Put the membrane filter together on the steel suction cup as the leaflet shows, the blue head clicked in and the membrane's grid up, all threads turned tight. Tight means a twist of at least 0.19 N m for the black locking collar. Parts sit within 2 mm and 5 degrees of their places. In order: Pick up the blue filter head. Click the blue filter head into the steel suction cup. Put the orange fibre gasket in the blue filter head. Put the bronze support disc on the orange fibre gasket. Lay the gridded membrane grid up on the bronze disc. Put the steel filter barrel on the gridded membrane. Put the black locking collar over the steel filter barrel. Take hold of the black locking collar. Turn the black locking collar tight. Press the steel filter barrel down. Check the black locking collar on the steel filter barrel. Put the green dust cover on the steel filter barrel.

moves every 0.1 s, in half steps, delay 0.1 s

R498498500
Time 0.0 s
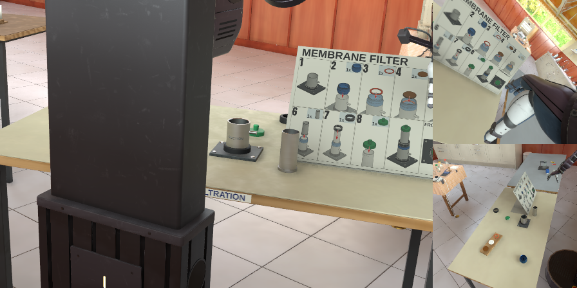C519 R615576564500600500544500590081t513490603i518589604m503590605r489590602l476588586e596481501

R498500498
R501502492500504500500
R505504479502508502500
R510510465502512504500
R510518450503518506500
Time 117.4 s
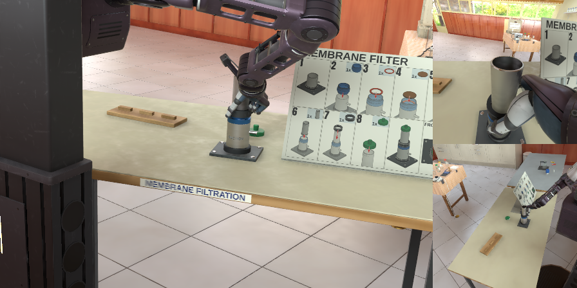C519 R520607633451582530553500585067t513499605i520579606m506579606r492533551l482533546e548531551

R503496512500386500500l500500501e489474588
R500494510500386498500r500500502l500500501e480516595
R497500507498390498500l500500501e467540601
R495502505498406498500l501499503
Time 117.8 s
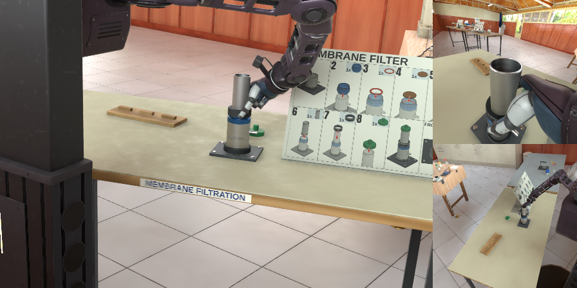C519 R520607634445582486474499596067t513499605i520579606m506579606r492534555l482533548e544532570

R493498506498426500500
R493496504500458500500
hold
R498498498500498500500
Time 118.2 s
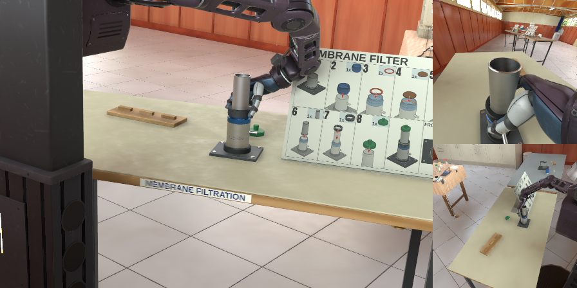C519 R520607634456582463435500576067t513499605i520579606m506579606r492534555l483532550e538536582

hold
hold
R496500501t500505500i500495500m499495500
R498500498500506500500t500511500i500489500m499489500
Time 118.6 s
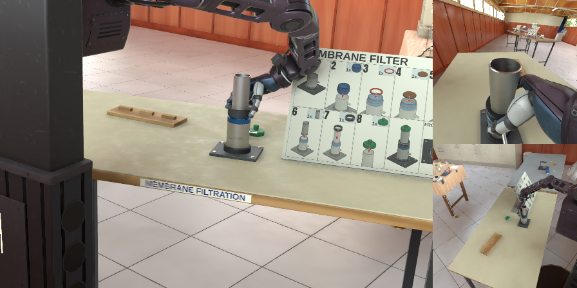C519 R520607634456582463435500576067t513499605i520578606m506579606r492534555l483532550e538536582

R499500496500518500500t500511500i500489500m500488500
R499498496500536498500t500502500i500496500m500495500
R501498494500560498500t500503500i499500500m500499499
R502500491500582500500t501509500i499498500m500497499r500500498l500500498
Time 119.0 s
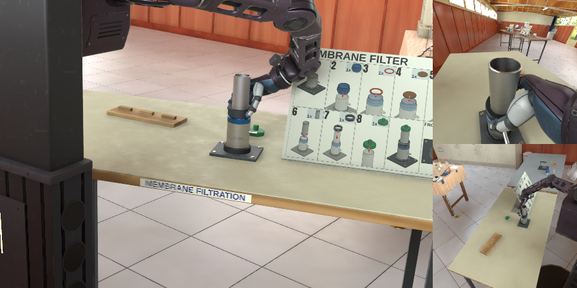C519 R520607634449582474456501590055t512504605i520572606m505572606r492534555l483532550e542533573

R502498489502592500500t502514500i499496500m500495499
R498498490502596500500i500495500r500500497
R496498493500596500500i500493500m500492499l501500498
R494498493500596502500r500500498
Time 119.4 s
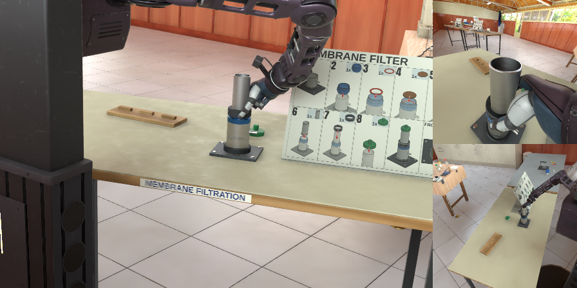C519 R520607633444582512520500598054t513506605i520572606m505572605r492534553l483532548e548529556

R492498493500596502500r500500498l501500498
R492498493500594500500t502514499r499500498l500500498e497548466
R490500492500592500500e492562490
R490500492500592500500t503514499m500494499r500500498l500500498e487558525
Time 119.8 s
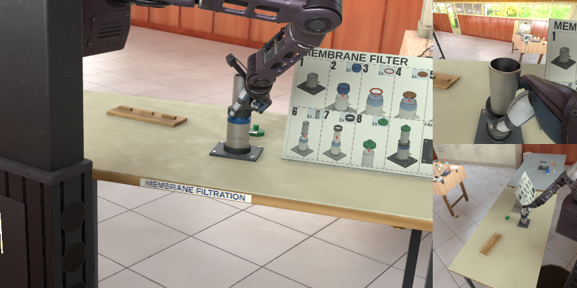C519 R520607633460582541572500570053t512505605i520571606m505572605r492533551l483533546e547536550

R489498496500578500500
R491498498500556498500
R494498499500532500500t503512500m499492499r500501499l500501499
hold
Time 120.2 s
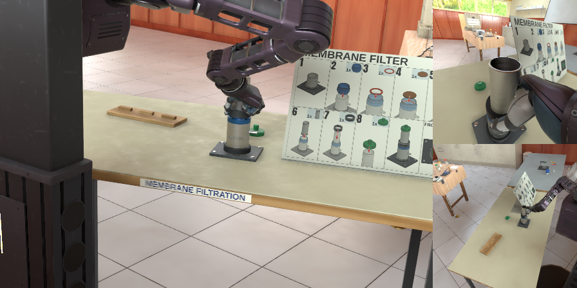C519 R520607632484582555596500528053t513506605i520572606m505573605r492533549l483533544e545544557

hold
hold
R496498501500498500500t502509499i499495499m500494499r500501499l500501500
R496498501500494500500t501503500i500498500m500498500r500500499l500501500
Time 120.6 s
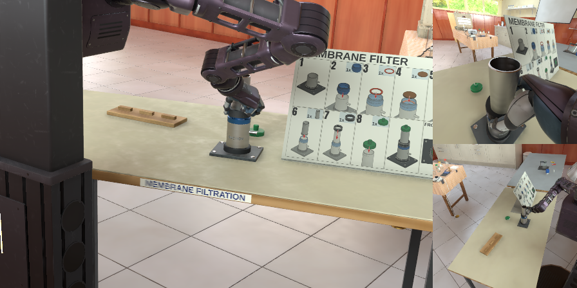C519 R520607633485582555597500526054t513506605i520572606m505572605r492534548l482534544e544544558

R498498500500482500500t500499500i500501500m500501500r500499500l500499500
R500498500500472500500t500497500i500503500m500503500r500499501l500499500
R500500500500472500500t500495500i500505500m500505500
R500500500500474500500e506482480
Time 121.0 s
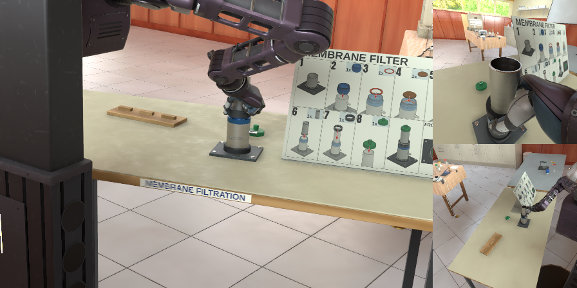C519 R520607633476582552591500541060t513503605i520576606m505576606r492534548l482533544e546542554

R502500502500462500500i500502500m500503500r500500501l500500501
R503498503500450500500i500501500r500500503l500500503
R502498500500462500500t500499500i500501500m501501500
Rr499501504l501500504
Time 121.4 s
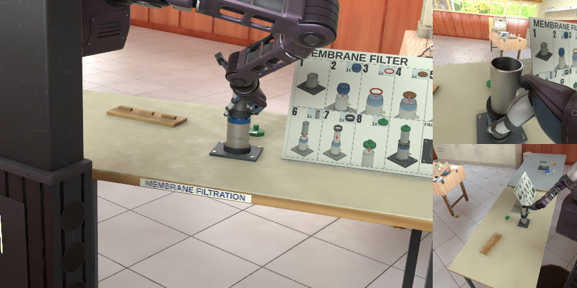C519 R520607633463582544577500564066t513500605i520578606m505579606r492533551l482533546e547537549

Rr499501503
R498500500r500501503l500500503
Rr500500502
hold
R500500500
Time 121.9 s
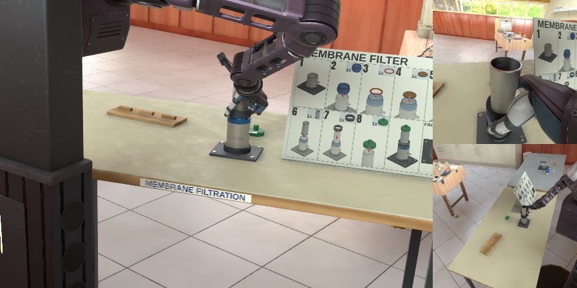C519 R520607632462582543576500565067t513499605i520578606m505579606r492534555l482533550e547537548

hold
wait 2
R498488498t500502500m500499500
R498478498t500507501i500497501m500496500r500500499l501500499
R500472500t500502500i499500500m500499500r500499500l501500500e503478497
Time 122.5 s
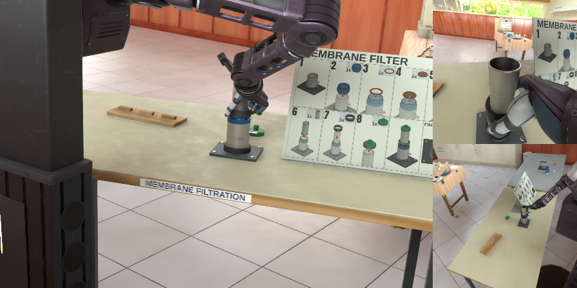C519 R520606632462582543576500565065t513501605i520578606m505578606r492534555l482533550e547536548

R501474504t500506500i500497500m500497500r500500499l500500499
R506482511t500499500i500502500m500499500r500500501l500500501
R511492514t500505500i500499500m500497500r500500499l500500499
R511498512t500496500i500500499m500502500r500500501l500500501
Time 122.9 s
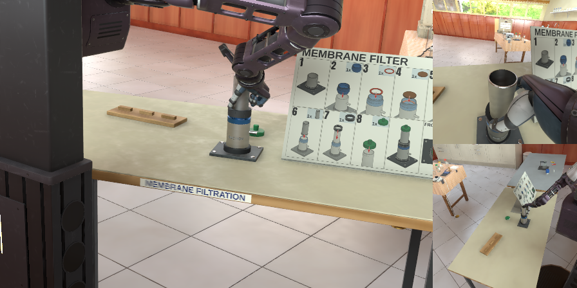C519 R522601634462582543576500565059t513505605i520578606m505575606r492534555l482533550e548533548

R505500505
R492500493
R480500484t499500499
R473500477
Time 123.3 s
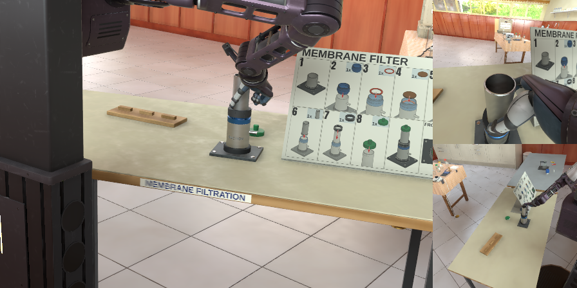C519 R521602633462582543576500565063t513501605i520577605m505577606r492534555l482533550e548533548

R473498479
R481498488
hold
R506500507
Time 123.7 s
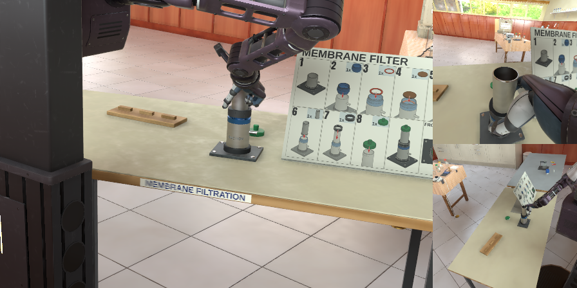C519 R517601630463582543576500565064t512501604i520578605m505578606r492534556l482533550e548534546

R518500517i500499501m500499500
R523500522
R521500522
R513498513
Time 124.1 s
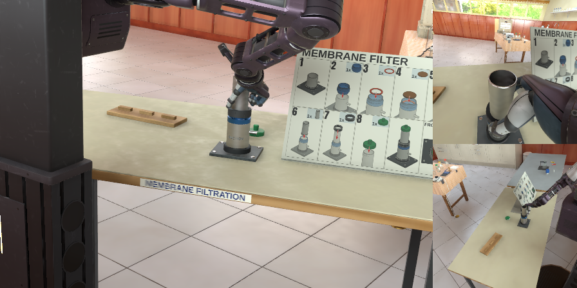C519 R521602633462582543576501565063t512501604i520577606m505577606r492534556l482533550e548533548

R503498505e501494504
R492498493t501501501e500496500
R483498487
R483502487
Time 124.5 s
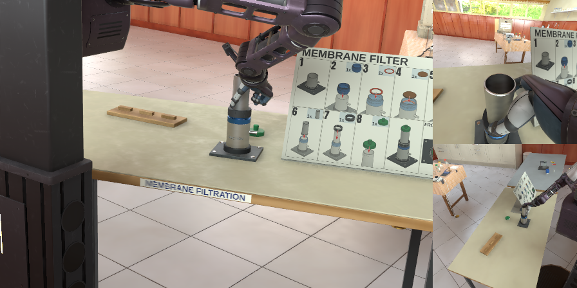C519 R522601634462582543576500565063t512501604i520577606m505577606r492534556l482533550e548533548

R490508492
R495516497
R496522499
R496522501
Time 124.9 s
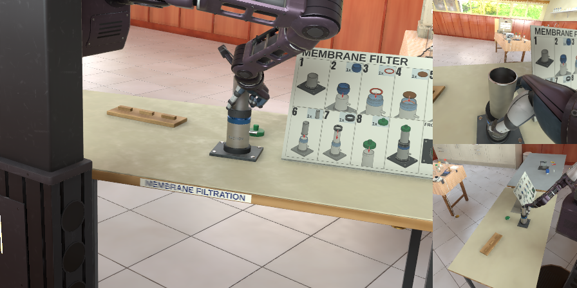C519 R520605632462582543576501565063t513502605i520577606m505577606r492534556l482533550e547535548

R498518500
R498512500
hold
hold
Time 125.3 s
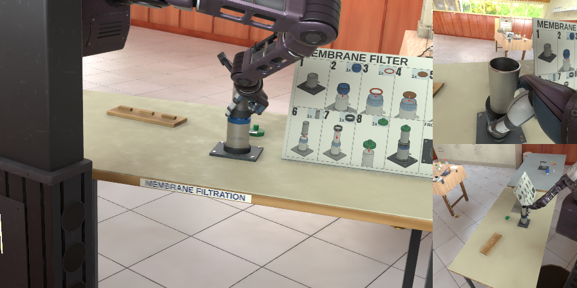C519 R520607632462582543576500565063t513502605i520577606m505577606r492534556l482533550e547537548

hold
Rt500510500i500490500m500489500
hold
Rt500509500i500496500m500495500
Rt500503500i499501500m500499499l500500499
R496498499500508500500t500511500i499498500m500495499r500500498l500500498
